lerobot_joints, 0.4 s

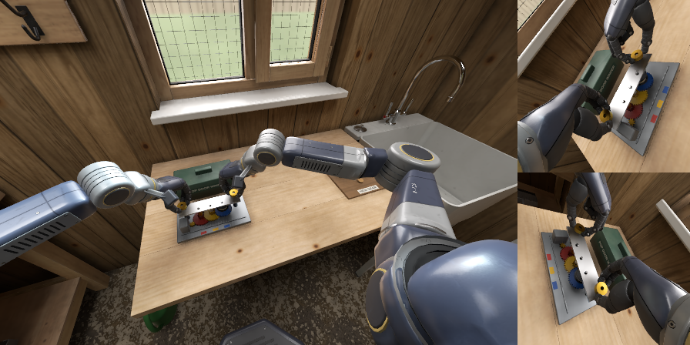R joints 42 86 -87 100 76 -58 17, 505 -69 87, 0 0 -100, 72 69 0, 19, tips 15 29 124, 23 64 125, 5 63 125, -10 41 58, -21 40 53. L joints 45 90 -90 104 72 -57 30, 503 96 87, -1 0 -100, -83 56 1, 19, tips 15 -31 124, 24 -64 125, 5 -65 125, -10 -41 58, -21 -41 52. Torso joints 519. Base. Head -18 43. Camera 112 -26 545, 69 -23 -69, -31 -95 0
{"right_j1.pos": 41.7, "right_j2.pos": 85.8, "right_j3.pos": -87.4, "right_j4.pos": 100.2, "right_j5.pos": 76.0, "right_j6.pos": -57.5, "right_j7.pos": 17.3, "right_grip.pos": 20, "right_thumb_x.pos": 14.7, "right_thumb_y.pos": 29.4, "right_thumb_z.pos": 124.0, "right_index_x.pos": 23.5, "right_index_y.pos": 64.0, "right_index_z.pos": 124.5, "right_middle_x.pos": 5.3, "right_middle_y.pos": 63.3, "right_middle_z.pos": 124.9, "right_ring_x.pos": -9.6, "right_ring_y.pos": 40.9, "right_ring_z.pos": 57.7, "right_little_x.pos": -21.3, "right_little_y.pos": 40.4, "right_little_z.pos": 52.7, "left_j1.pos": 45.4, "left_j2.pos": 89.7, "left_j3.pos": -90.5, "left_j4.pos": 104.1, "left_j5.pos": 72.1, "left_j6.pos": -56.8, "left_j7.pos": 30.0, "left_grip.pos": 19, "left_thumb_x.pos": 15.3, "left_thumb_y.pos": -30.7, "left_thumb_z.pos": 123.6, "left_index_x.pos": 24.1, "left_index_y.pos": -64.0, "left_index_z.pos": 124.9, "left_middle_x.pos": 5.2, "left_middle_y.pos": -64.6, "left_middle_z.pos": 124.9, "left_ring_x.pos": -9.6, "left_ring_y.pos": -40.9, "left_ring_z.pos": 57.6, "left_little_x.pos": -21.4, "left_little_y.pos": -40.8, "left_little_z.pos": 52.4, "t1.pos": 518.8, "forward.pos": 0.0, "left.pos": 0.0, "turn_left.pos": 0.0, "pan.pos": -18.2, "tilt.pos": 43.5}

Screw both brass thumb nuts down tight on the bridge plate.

{"right_j1.pos": 31.9, "right_j2.pos": 89.0, "right_j3.pos": -90.0, "right_j4.pos": 105.2, "right_j5.pos": 53.9, "right_j6.pos": -77.6, "right_j7.pos": 72.8, "right_grip.pos": 4, "right_thumb_x.pos": 16.7, "right_thumb_y.pos": 53.3, "right_thumb_z.pos": 115.0, "right_index_x.pos": 21.6, "right_index_y.pos": 54.3, "right_index_z.pos": 121.6, "right_middle_x.pos": 5.2, "right_middle_y.pos": 52.5, "right_middle_z.pos": 120.6, "right_ring_x.pos": -10.2, "right_ring_y.pos": 43.4, "right_ring_z.pos": 55.5, "right_little_x.pos": -21.3, "right_little_y.pos": 41.2, "right_little_z.pos": 50.9, "left_j1.pos": 44.2, "left_j2.pos": 84.1, "left_j3.pos": -84.5, "left_j4.pos": 89.6, "left_j5.pos": 101.2, "left_j6.pos": -62.6, "left_j7.pos": -29.0, "left_grip.pos": 4, "left_thumb_x.pos": 17.1, "left_thumb_y.pos": -52.5, "left_thumb_z.pos": 115.6, "left_index_x.pos": 22.4, "left_index_y.pos": -53.4, "left_index_z.pos": 121.7, "left_middle_x.pos": 5.2, "left_middle_y.pos": -52.2, "left_middle_z.pos": 119.9, "left_ring_x.pos": -10.6, "left_ring_y.pos": -41.9, "left_ring_z.pos": 56.6, "left_little_x.pos": -21.0, "left_little_y.pos": -41.0, "left_little_z.pos": 52.1, "t1.pos": 517.1, "forward.pos": 0.0, "left.pos": -0.1, "turn_left.pos": 0.0, "pan.pos": -18.2, "tilt.pos": 43.5}
